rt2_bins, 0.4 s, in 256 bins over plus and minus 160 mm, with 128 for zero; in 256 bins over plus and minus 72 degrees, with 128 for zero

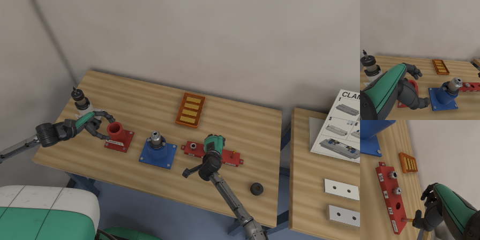R 551 -326 125, 36 -44 -82, 87 47 13, 17, tips 17 25 106, 17 69 107, 6 43 75, -10 40 66, -21 39 60. L 481 105 224, 14 -70 -70, -98 -20 0, 62, tips 15 -9 124, 24 -85 125, 6 -85 125, -10 -40 66, -21 -40 60. Base. Camera 93 -269 1046, 51 12 -85, 25 -97 1

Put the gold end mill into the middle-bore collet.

0 142 85 106 108 128 139 210 128 128 128 128 128 128 128 128 128 128 128 128 128 128 128 128 128 128 128 128 128 91 128 128 128 128 128 128 128 128 128 128 128 128 128 128 128 128 128 128
